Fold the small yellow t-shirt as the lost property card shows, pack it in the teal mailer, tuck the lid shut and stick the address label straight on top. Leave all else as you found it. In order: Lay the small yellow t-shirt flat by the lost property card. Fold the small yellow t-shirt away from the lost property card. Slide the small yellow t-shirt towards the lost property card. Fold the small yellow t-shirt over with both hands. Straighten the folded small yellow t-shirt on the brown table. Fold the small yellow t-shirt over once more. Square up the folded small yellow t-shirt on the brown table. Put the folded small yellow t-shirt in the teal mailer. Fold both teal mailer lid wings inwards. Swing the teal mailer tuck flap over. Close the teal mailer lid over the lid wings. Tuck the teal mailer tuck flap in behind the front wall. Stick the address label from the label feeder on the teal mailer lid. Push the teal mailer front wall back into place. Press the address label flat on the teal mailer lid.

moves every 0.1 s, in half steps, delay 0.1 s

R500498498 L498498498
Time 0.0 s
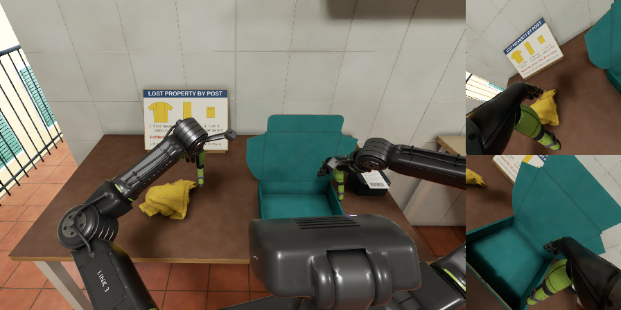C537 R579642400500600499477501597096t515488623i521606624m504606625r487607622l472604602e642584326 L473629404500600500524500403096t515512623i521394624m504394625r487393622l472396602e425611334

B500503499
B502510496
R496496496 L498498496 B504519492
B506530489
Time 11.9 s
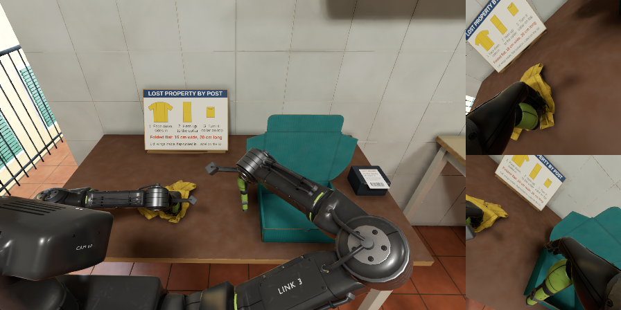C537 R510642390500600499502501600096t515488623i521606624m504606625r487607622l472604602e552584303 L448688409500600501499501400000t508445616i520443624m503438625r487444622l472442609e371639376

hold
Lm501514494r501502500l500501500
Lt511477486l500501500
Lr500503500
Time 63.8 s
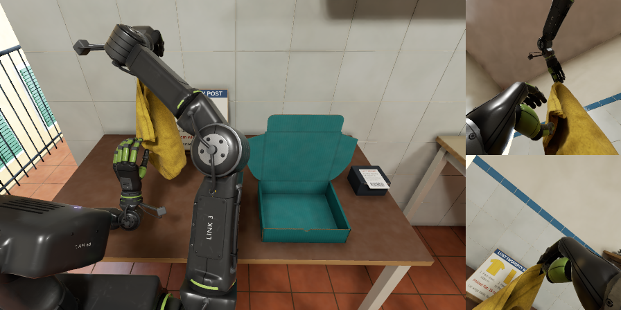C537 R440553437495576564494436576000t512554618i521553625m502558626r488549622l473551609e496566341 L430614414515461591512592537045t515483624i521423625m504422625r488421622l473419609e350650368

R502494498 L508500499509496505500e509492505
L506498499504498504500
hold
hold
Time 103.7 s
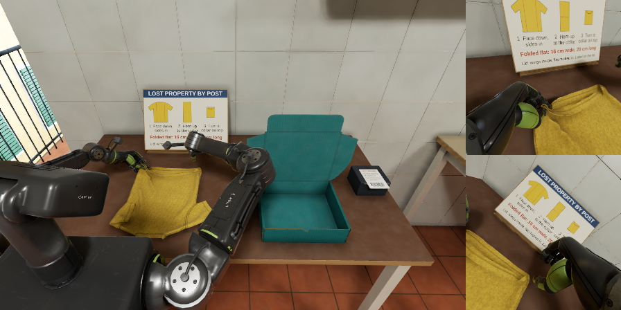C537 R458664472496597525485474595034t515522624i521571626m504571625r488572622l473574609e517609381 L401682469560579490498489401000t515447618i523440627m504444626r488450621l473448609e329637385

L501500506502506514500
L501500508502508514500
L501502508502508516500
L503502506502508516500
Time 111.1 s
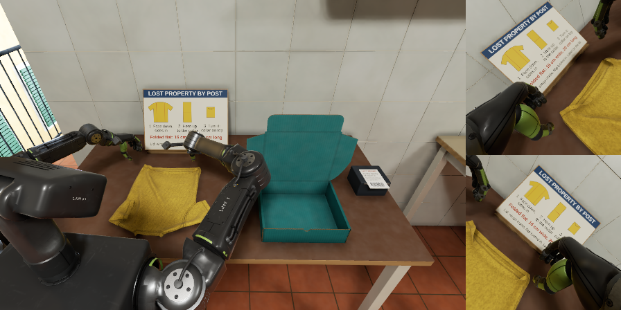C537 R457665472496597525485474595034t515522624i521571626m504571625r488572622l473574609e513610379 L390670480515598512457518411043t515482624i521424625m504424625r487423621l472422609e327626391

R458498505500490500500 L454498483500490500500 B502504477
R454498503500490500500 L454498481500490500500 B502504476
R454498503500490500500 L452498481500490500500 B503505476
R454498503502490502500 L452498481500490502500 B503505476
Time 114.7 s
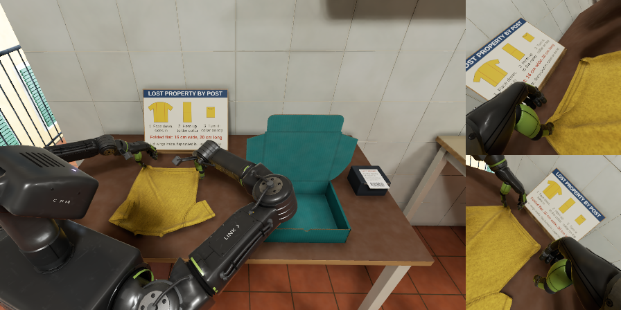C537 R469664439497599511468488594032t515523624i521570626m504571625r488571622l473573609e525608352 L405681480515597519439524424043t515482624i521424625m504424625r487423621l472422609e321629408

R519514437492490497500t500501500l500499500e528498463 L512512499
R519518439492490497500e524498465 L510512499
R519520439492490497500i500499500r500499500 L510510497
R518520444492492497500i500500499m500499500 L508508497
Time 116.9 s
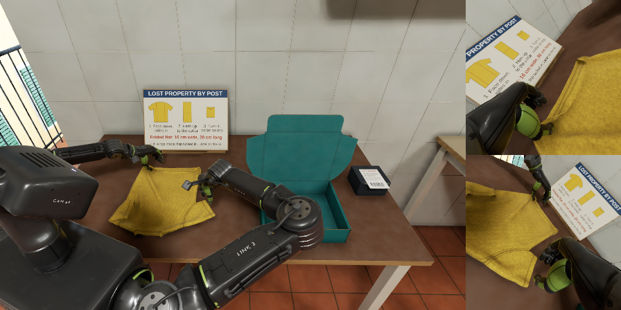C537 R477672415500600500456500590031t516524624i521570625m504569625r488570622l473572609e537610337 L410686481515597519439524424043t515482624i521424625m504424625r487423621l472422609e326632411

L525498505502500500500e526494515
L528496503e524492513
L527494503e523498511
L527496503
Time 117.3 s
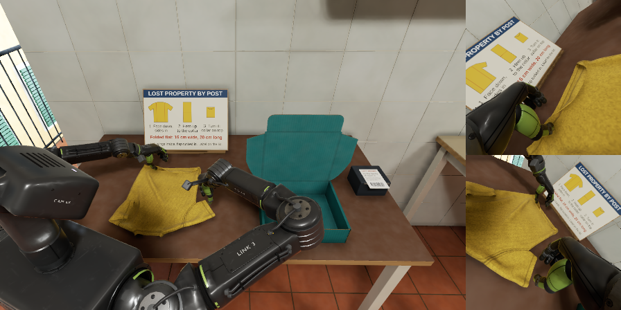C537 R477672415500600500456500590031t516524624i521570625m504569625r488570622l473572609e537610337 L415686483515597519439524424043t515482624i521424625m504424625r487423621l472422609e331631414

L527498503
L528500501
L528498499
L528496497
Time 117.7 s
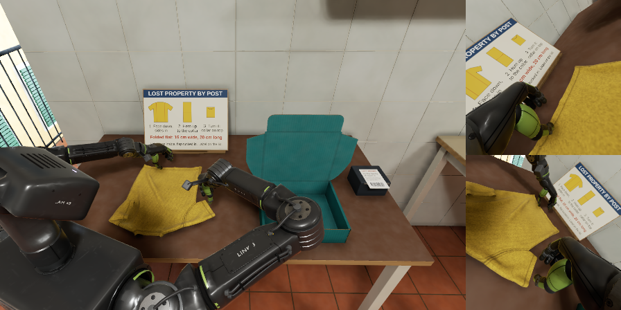C537 R477672415500600500456500590031t516524624i521570625m504569625r488570622l473572609e537610337 L422686484515597519439524424043t515482624i521424625m504424625r487423621l472422609e336632416

L528496497
L526498497
L522498498
L518496496
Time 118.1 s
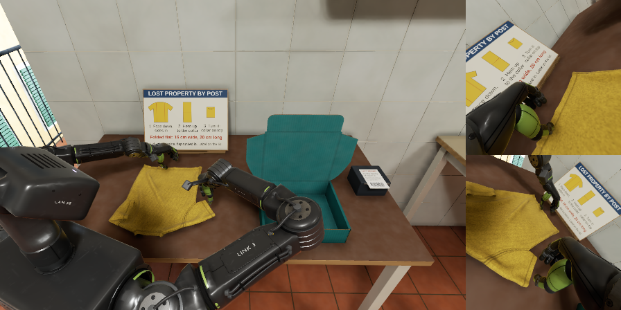C537 R477672415500600500456500590031t516524624i521570625m504569625r488570622l473572609e537610337 L427686484515597519439524424043t515482624i521424625m504424625r487423621l472422609e340632418

L512496497
L506498497
L502498498
hold
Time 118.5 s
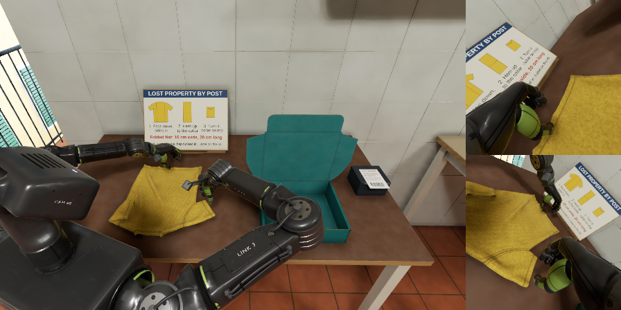C537 R477672415500600500456500590031t516524624i521570625m504569625r488570622l473572609e537610337 L430686484515597519439524424043t515482624i521424625m504424625r487423621l472422609e342632419

hold
R502502496i500499500 L506490497498508502500t500499500i500501500m500501500r500501500l500501500
R503506492l500499500 L513480494496514504500i499500500r500503500l500503500
R503508490t500505499i500497499m500499499 L523472493495520507500t501490499i500504500m500503500
R503510488500498500500t499500500i500499500m501500500r500499500l500499500 L529472493493526509500t500496500i500504500m500504500r500504500l500504500
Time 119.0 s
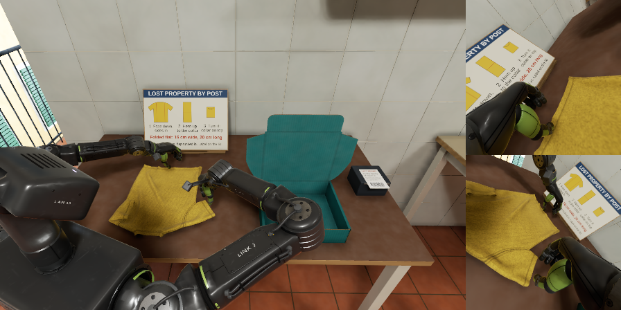C537 R477673415500600500456500590030t516524624i521569625m504569625r488570622l473572609e537611336 L432684483515597517435523427042t515481624i521425625m504424625r487424621l472423609e344631419

R503514488t500505499i500497500m500499500 L535476492491530509500t501487498i500507499m500504499
R503514488t501510498i500495499m500497500 L539482492491530509500t500501500i500503500m500503500r500503500
R503512488t501516496i499492498m500495499 L545492489495532509500t501493498i500504499m500502499e558502512
R503510490t499496501i500502500m500501500 L551496490497534508500t500504501i500500501m500502500r500502500l501502500e565506509
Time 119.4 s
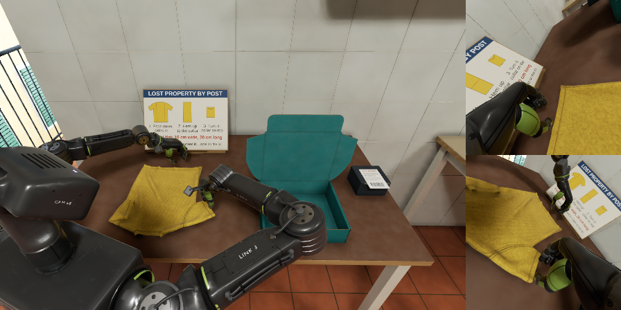C537 R478676413500600500455500589023t516529623i521566625m504568625r488569622l472571609e538612335 L439680482511599508420513441027t515472623i521431625m504429625r488428621l472426609e352629421

R501508492t499491502i500505501 L555498490497534510500t500497500i500501500m500501500e577508507
R499510492m500503501 L557500490497532510500t499504502i500500501m500501501r500501500e585510503
R499512492 L555500492497532508500t500495499i500503499m500501500l500501500
R501514492 L549504492497532508500t500502500i500499500m500499500r500501500
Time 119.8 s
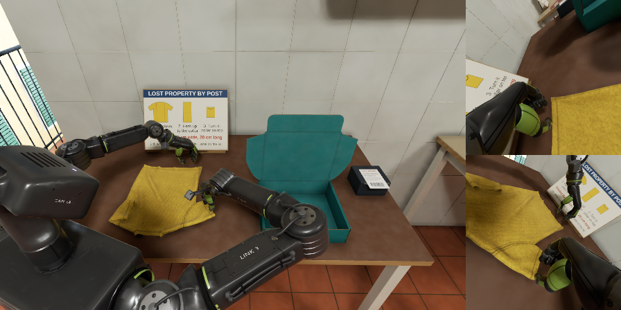C537 R478678411500600500455500589026t515527624i521567625m504568625r488569622l472571609e539613334 L450680480505600503408506462027t515472624i521431625m504430625r488430621l473428609e368630423

R501518494 L539510492497526506500t500502500i501500500m500501500
R500522496 L527516493498516504500i500499501
R498524496 L516522496500508502500
R496520496 L510524499
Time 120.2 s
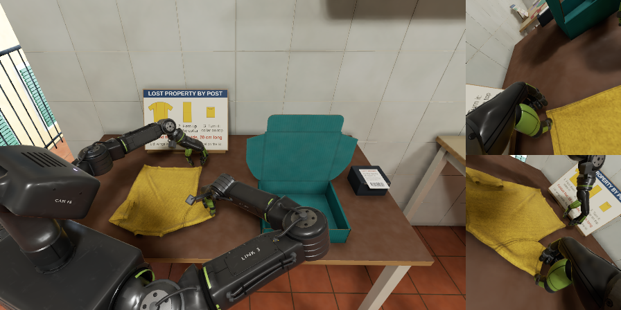C537 R479683410500600500455500589027t515526624i521568625m504569625r488569622l472571609e540615334 L459682479500600499402500480028t515474624i521431625m504431625r488431621l473429609e385632421

R496512498 L504516498
hold
hold
hold
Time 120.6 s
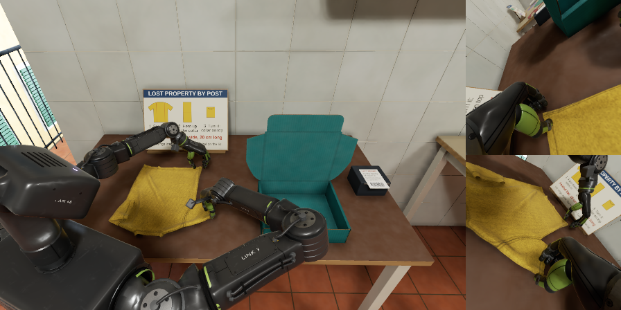C537 R478686410500600500455500589027t515526624i521568625m504569625r488569622l472571609e540617334 L461686479500600500402500481028t515475624i521432626m504432625r488431621l473429609e388634420

hold
hold
L496496498
R498498500
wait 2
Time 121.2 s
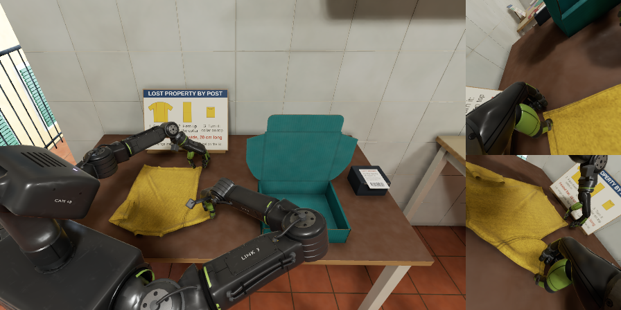C537 R479686410500600500455500589027t515526624i521568625m504569625r488569622l472571609e540617334 L461686479500600500402500481028t515475624i521432626m504432625r488431621l473429609e388634420

hold
R500502498500498498500 L498502496
R498506498 L497508492
R498510496 L497510492502498500500
R498508496 L497508492
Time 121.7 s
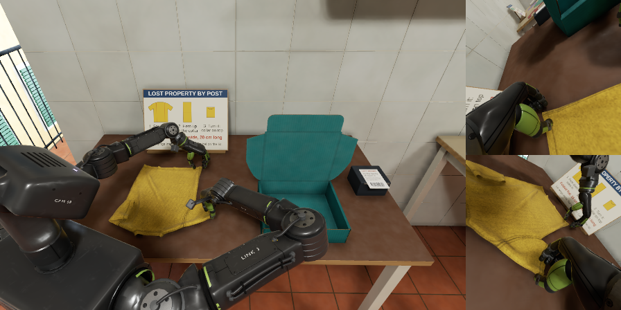C537 R478687410500600500454500589027t515526624i521568625m504569625r488569622l472571609e539617335 L461687478500600500402500481028t515475624i521432626m504432625r488431621l473429609e387635420

R500504498
L498500496
hold
R498498498
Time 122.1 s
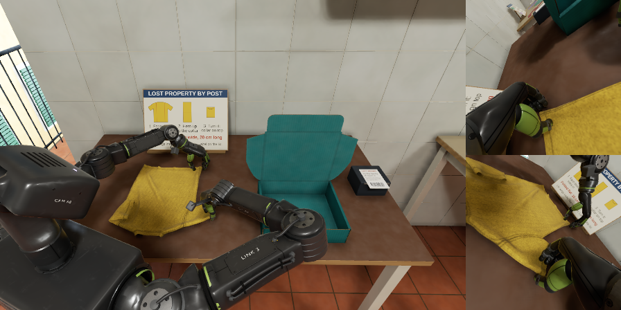C537 R479688410500600500454500589027t515526624i521568625m504569625r488569622l472571609e539618335 L460688477500600501402500480028t515475624i521432626m504432625r488431621l473429609e385636421

hold
R498500498 L498500498
R498502498 L498502498
R498502498 L500502498
R498502498 L500502496
R498502498 L498502496
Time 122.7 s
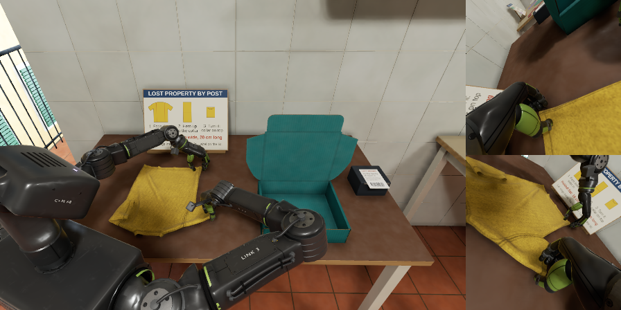C537 R478689410500600500454500589027t515526624i521568625m504569625r488569622l472571609e539618335 L460689478500600501402500480028t515475624i521432626m504432625r488431621l473429609e385636420

R498504498 L496504498
R500504498 L498504498
R500504498
L498504498
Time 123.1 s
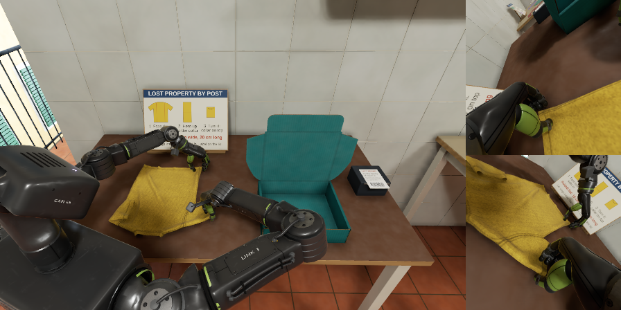C537 R478689410500600500454500589027t515526624i521568625m504568625r488569622l472571609e540618335 L460690477500600501402500480028t515475624i521432626m504432625r488431621l473429609e385636420

Rr500497500l500496500 Li500502499r500504500l500504500
Rt501508499i500497500m500498500r500495500l500494500 Lt501492499i500506499m500502500r500507500l500507500
Rt500502500i500498500r500498500l500498500 Lt500498500i500502500r500502500l500502500
Rt501512497i500495499m500497499r500497500l500497500 Lt501488498i500506499m500503499r500503500l500504500
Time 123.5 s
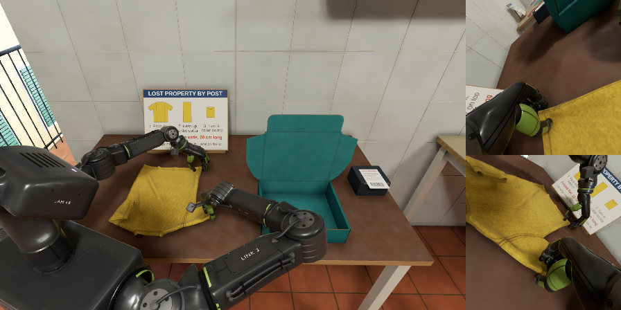C537 R478689410500600500454500589023t515529624i521567625m504567625r488565622l472567609e540618335 L460690477500600501402500480023t515472624i521435625m504433625r488436621l472433609e386636420

Rt502521493i500489497m500494498r500497500l500497500 L500504498t502479493i500511497m500507498r500503500l500503500
Rt504533485i499482494m500491497 Lt504466485i499519493m500510496l500504500
Rt504531483i499482493m500490497r500497500 Lt504468483i499519492m500511496r500504500l500504500
Rt504525485i499484493m500492497r500497500l500497500 L498500498500500500500i499517493m500509497r500503500l500503500
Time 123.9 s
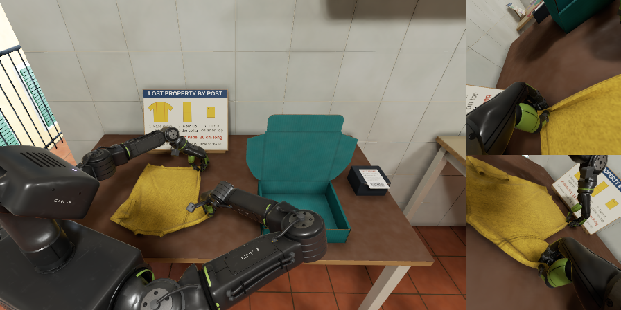C537 R478690410500600500454500589000t516546619i521559623m504560623r488562622l472564609e540619335 L460691478500600500402500480001t516457620i521442623m504440623r488439621l472437609e386637420

Rt504524486i500483494m500493498r500497500 Lt504475486r500503500l500503500
R500502500t503522488i500484494r500497500l500497500 L498502498t503478489i500516494m501506498r500503500l500503500
Rt502518491i500485495m501495499r500497500l500497500 Lt502483492i500514495m501505499r500503500l500503500
R498504498t501512495i499487496m501497500r500497500l500497500 Lt501489496i500511497m501504500r500503500l500503500
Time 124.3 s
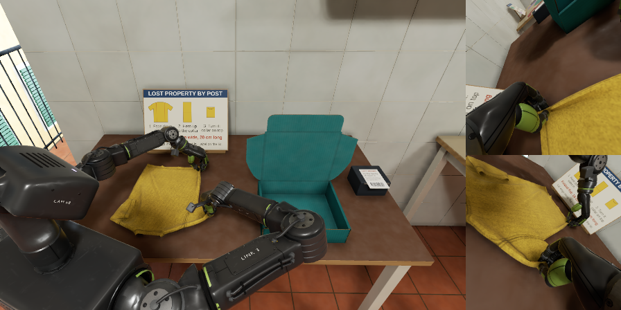C537 R479690410500600500454500589000t517548619i522560624m504557623r488559622l472561609e540619335 L460690478500600501402500480000t516456620i521442624m504441623r488443621l472441609e386637420

Rt501509497i499489497r500497500 L500504496t501490496
Rl500498500 Lt501489496r500502500l500502500
R498504498t501514494i498487496m500496499r500498500 Lt501484494i499513496m500506498r500502500
R498502498t503524486i498481492m500492497l500498500 Lt503473486i499519492m500509496
Rt504527484i499479491m500491496 Lt504469482i499522490m500510495l500501500
Rt505528482i499477490m501491496r500499500 Lt504467480i499524489m500511495r500501500l500502500
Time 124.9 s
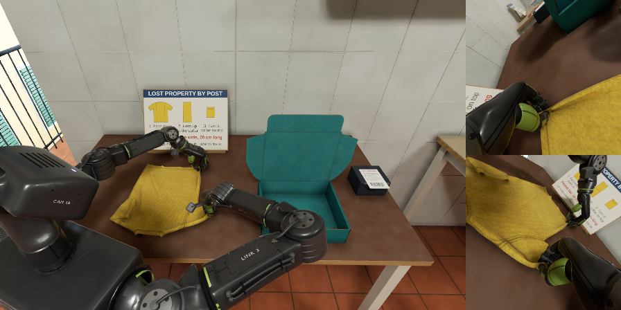C537 R478689410500600500454500589000t516547620i520559625m504556624r488555622l472557609e540619335 L460690477500600501402501480000t516457621i521442625m504443625r488446621l472444609e386637420

Rt505529482m501491496l501499500 Lt504467480r500501500
Ri492480491m501490496r500498500l501498500 L498504500m501511495
Lt505466479i500526488m501510495r500502500l500502500
Rt504527482i494478490r500498500 L498504500
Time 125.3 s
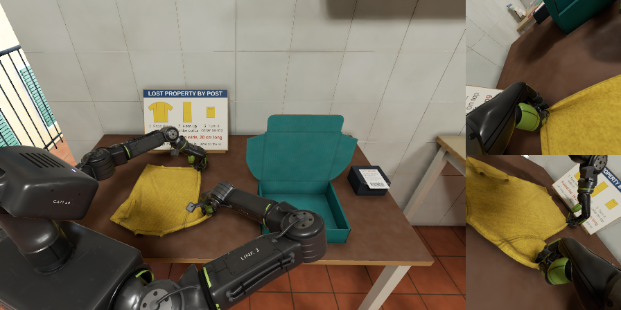C537 R478689410500600500454500589000t517551619i527556624m505555624r488554622l472556609e539619335 L460690477500600500402501480000t516456621i519442625m503445624r488447621l472446609e386637420

Rl500499500
Ri498476489 Li499527488m501509496r500501500
Rm501489495 Lr500501500
Lm501509496l501501500
Rt506527482r500499500l500499500 Lt504465478i498528487m501509496r500501500
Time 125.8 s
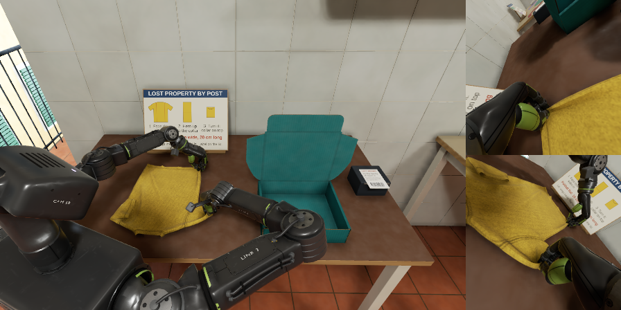C537 R478689410500600500454500589000t515551619i521558625m504555624r488552622l473554609e539618335 L460690478501600501402501480000t517456622i521442626m503448623r488450621l472448609e386637420

R500502498 L498504496r500501500
R498494498 L498500496l500501500
R496484498502500498500 L498494496500500500500t504464478m501509496r500501500l500501500
R492470499502502498500 L496488496500500498500i498529486r500501500
R488462497502504496500 L494480497t504464477l500501500
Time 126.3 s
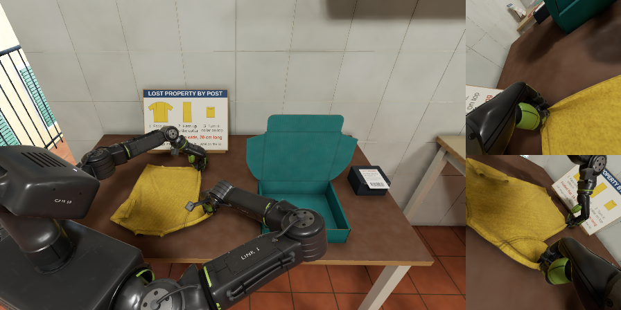C537 R478687410501600501454500589000t515551619i521558625m504555624r488551622l473553609e539618335 L460690478501600500402501480000t518455622i521442627m503450623r488451621l473449609e385636420

R484458498 L494476497500500496500r500501500
R482458498502502496500 L494476499502500496500i498530486l500501500
R480460500502502496500 L492478499502500496500r500501500
R476462501502504496500 L490480499
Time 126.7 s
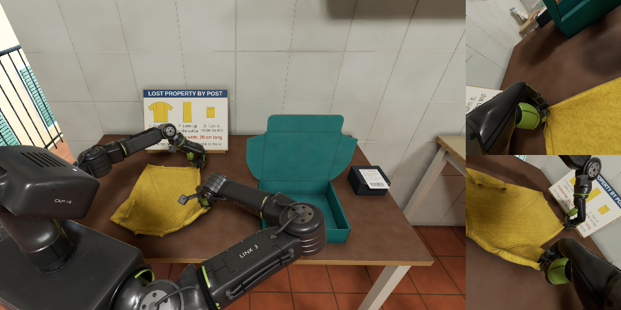C537 R475679410504600502456500590000t515551619i521558625m504555624r488551622l473553609e538613336 L460685477503600501402503480000t518455622i521441627m503451623r488452622l473450609e382635421

R476466501502504496500 L492482499500500496500
R474468499504502496500 L492482497
R470468499504502496500 L490482497502500496500
R466470498 L488482497502500496500
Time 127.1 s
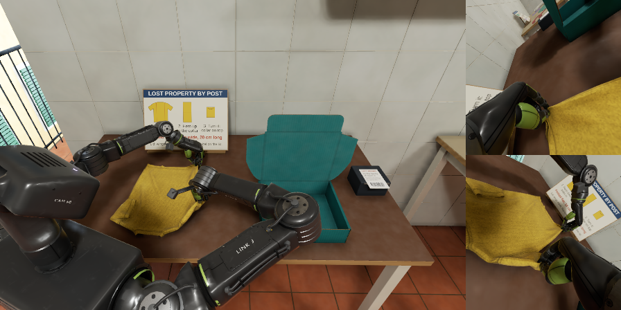C537 R470672410507600503458500591000t515551619i521558625m504555625r488551622l473553609e536609339 L458682477505600501402505480000t518455622i521442627m503451623r488452621l473450609e379634422

R462472498502504496500 L486484498500500496500
R458474499e471472527 L484486500500500496500
R458478501502502496500 L484488500
R458482501502502496500i498475488 L484490498502500496500
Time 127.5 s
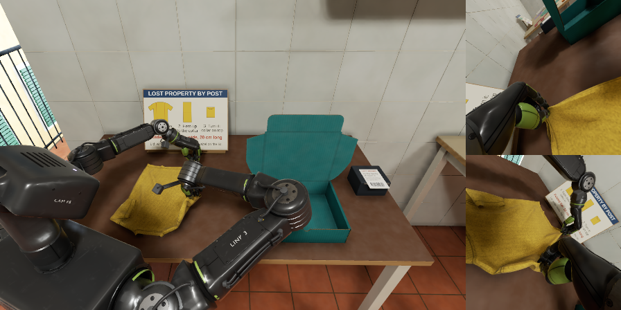C537 R462666410510599504460500592000t515551619i521558625m504555625r488551622l473553609e531604344 L455679478508600501402508480000t518455622i521442627m503451623r488452621l473450609e374634422

R458488499502504496500 L486492498
R458492499502504498500t506528482 L484494498500500496500
R458496499502502498500 L486494498500500496500
R458496499502502496500m500488494 L484494498502500496500
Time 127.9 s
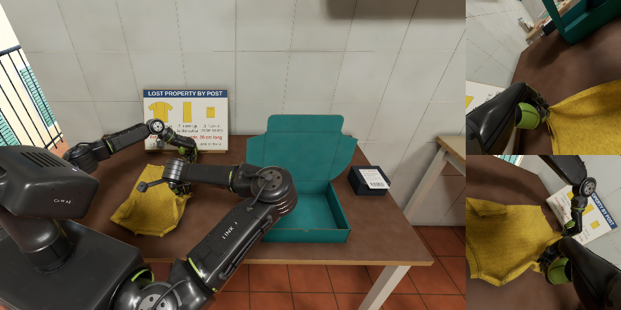C537 R453664411513599505463500593000t516551619i523558626m504556625r488551622l473553609e524600350 L452678478511599502403511480000t518455622i521442627m503451623r488452621l473450609e370634423

R456498499502502496500 L484494498
R456498499502502496500 L482496498502500496500
R456498499502504496500r500499500l500499500 L484498500
R458496499504504496500t505528481i496474488 L484498498500500496500
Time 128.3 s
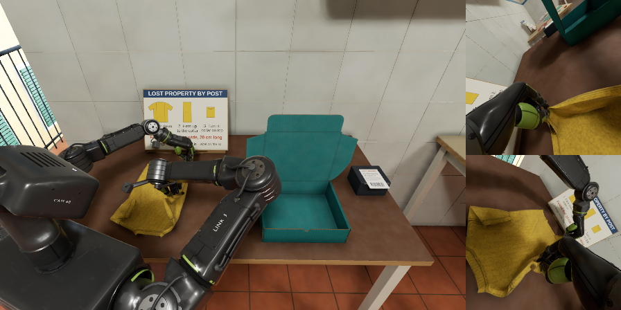C537 R444664411516599505464501593000t516552619i523559626m502554624r488551622l473553609e516598357 L449677478514599503403514480000t518455622i521442627m503451623r488452621l473450609e365635423

R458498499 L484496498500500496500
R458502499502502496500 L484498498502500496500
R458508499502504496500 L486500498502500496500e482502498
R458512499502504496500 L484504498e484502498
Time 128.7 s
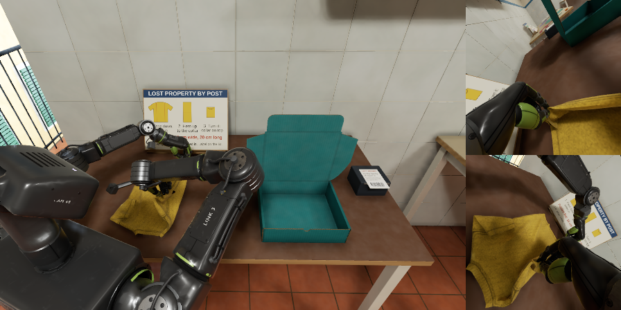C537 R434665411519598506466500594000t516552619i523559626m502553624r488550622l472552609e506596363 L445677478517599503403517481000t518455622i521442627m503451623r488452621l473450609e361636422

R460518498502502496500 L484506500502500496500e484506498
R464524498502502496500 L486508498
R468526498504504496500 L488510497500500496500
R472526497504504496500 L490510497502500496500
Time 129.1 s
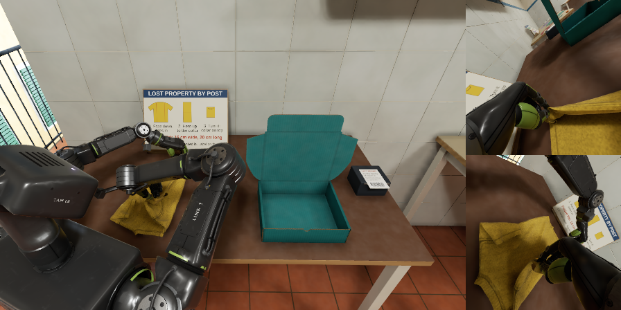C537 R426670411523597507469501595000t516552619i523559626m502553624r488550622l472552609e496596368 L442679478519598504404520481000t518455622i521442627m503451623r488452621l473450609e356637422

R476528499504504496500e464524522 L490512497501500494500
R480532498501504494500i496473487e471540525 L490512497501500494500
R486532498501504494500e479550525 L494514499501500494500
R490530499502504496500e484554522 L498512498502500496500
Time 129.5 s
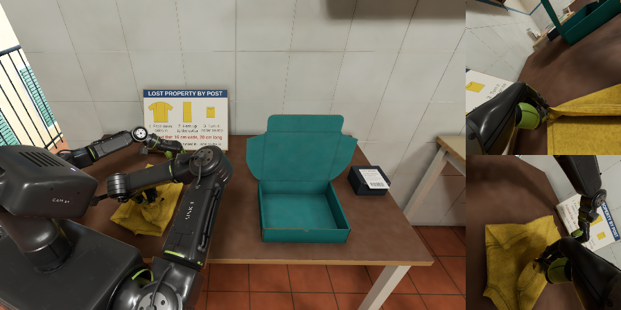C537 R421676411527596508472500596000t516552619i523559626m502553624r488550622l472552609e488601373 L440682478524597505405524481000t518455622i521442627m503451623r488452621l473450609e353640421

R494524499502504496500e488544515 L498512496502500496500
R496518498e489532511 L498506496
R498510496502500498500e494514505 Lt504464477
Re498506502
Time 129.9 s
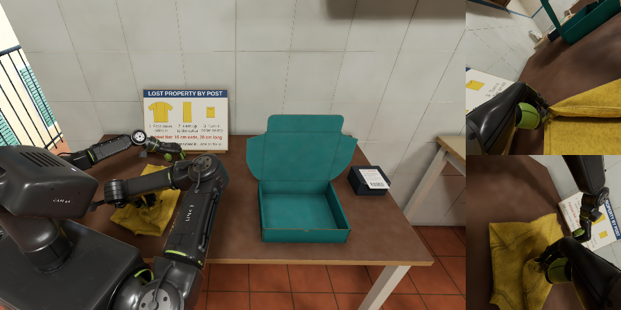C537 R419681412530595508474500596000t516552619i523559626m502554624r488550622l472552609e485611376 L439685478526596505406527481000t518455622i521442627m503451623r488452621l473450609e351643420

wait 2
Lm502508496
Li498531485
hold
L502498498
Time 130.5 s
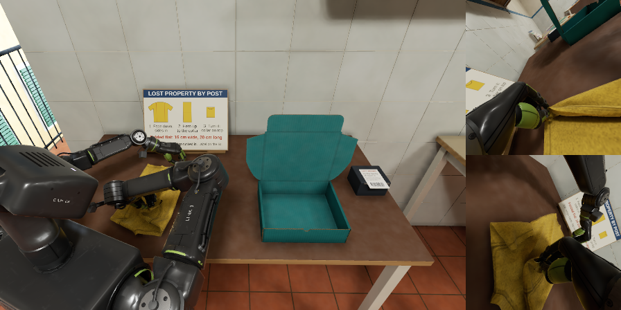C537 R420682412530595508473500596000t516552619i523559626m502554624r488550622l472552609e485611377 L439685478526596505406527481000t518454622i521441627m503451623r488452621l473450609e351643420

hold
hold
R502498498 L502498498
R504498498 L504498498
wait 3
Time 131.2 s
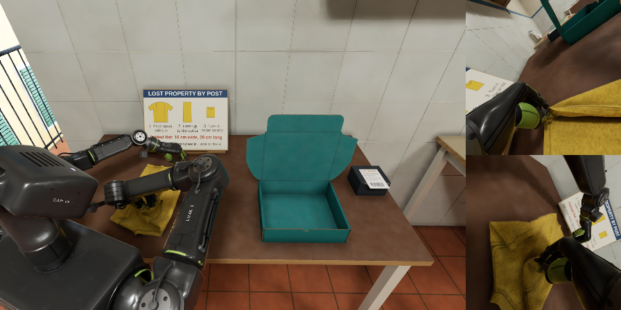C537 R420682411530595508473500596000t516552619i523559626m502554624r488550622l472552609e485611377 L440685478526596505405527481000t518454622i521441627m503451623r488452621l473450609e352643420

hold
R506488497500496502500 L502492496
R512476497498492504500e534510494 L504488496500500502500
R518464498497488508500e551514488 L508486497498500504500
R522462498497484508500e559508483 L512486497499500506500
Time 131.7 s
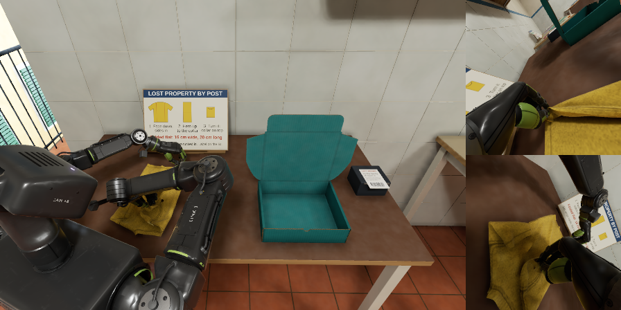C537 R421679411528596508470500595000t516552619i523559626m502553624r488550622l472552609e489612376 L440684478526597505405526481000t518454622i521441627m503451624r488452621l473450609e352642420

R528458497497480510500 L512484497499500506500
R528458497495478511500 L512482497501500506500
R532464496495480511500 L512486497499500506500
R532472496495480511500 L514486498499500506500
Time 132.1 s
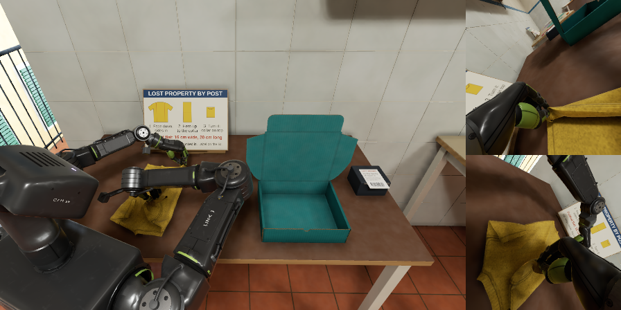C537 R426670411519598509456501590000t515552619i523559626m502553624r488550622l472552609e502612371 L442681478521598504404521481000t518454622i521441627m503451624r488452621l473450609e355639421

R534480498495480511500 L516492498499500506500
R536486498495480511500 L516494496501500506500
R538492498495484509500 L516496496501500506500
R540496496495488507500 L518496496499500506500
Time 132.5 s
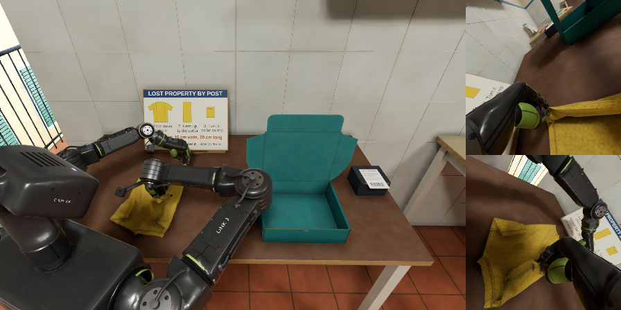C537 R433667411510599507443500582000t515552619i523559626m502553624r488550622l472552609e514613364 L445680478517599503403517481000t518454622i521441627m503451624r488452621l473450609e359637422

R542496495495488507500 L518496498499500506500
R542496497495488507500 L520496498501500506500
R546498497495488507500 L520496498501500506500
R546498497495488507500 L522498496498500504500
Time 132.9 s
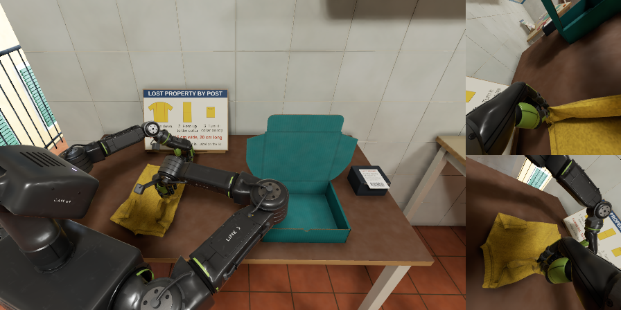C537 R441666411506600505437500578000t515552619i523559626m502553624r488550622l472552609e523616358 L448680478513599503403513481000t518454622i521441627m503451624r488452621l473450609e364636422

R544498497495490507500 L520498496498500504500
R538498496494492505500 L518498498500500504500
R530498497496494504500 L514496498
R522498498498494502500 L510496497500500502500
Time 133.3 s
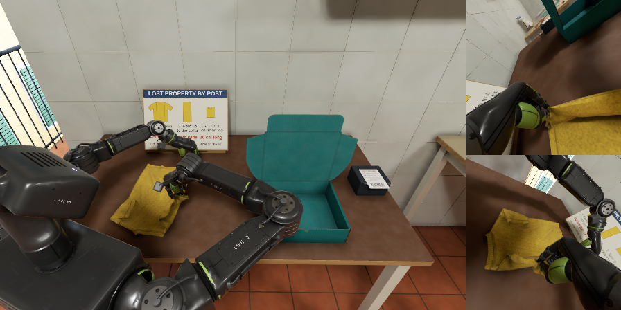C537 R451666410501600501431500572000t515552619i523559626m502553624r488550622l472552609e530620351 L453680478509600502402510481000t518454622i521441627m503451624r488452621l473450609e370635423

R512498499
L502498498
hold
hold
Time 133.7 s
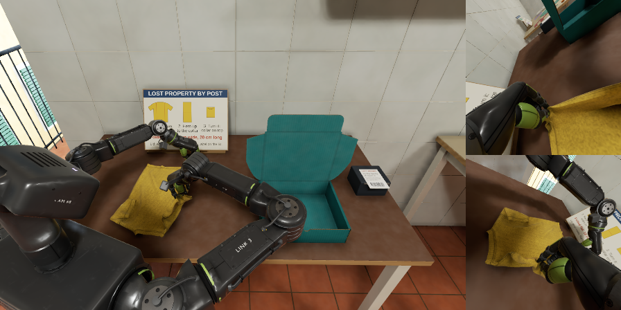C537 R453666410500600500429500571000t515552619i523559626m502553624r488550622l472552609e532621349 L454680478509600502402509481000t518454622i521441627m503451624r488452621l473450609e372634422

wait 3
R498498498 L498496498
hold
L498498498
hold
hold
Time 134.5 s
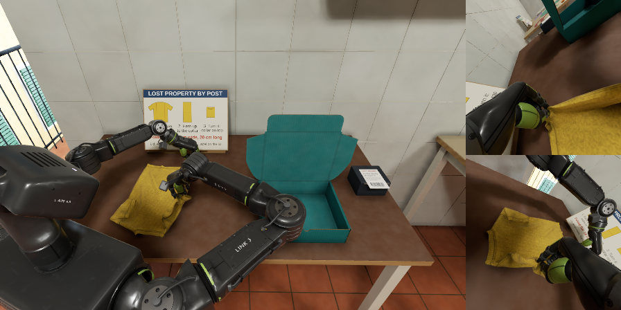C537 R453666410500600500429500571000t515552619i523559626m502553624r488550622l472552609e531621349 L454680478509600502402509481000t518454622i521441627m503451624r488452621l473450609e372634422

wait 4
R510500497500502502500 L502498498
R520504498500506502500 L506500497500500502500
R530508497500508500500 L510502497
R536510498500508500500 L512502497498500504500
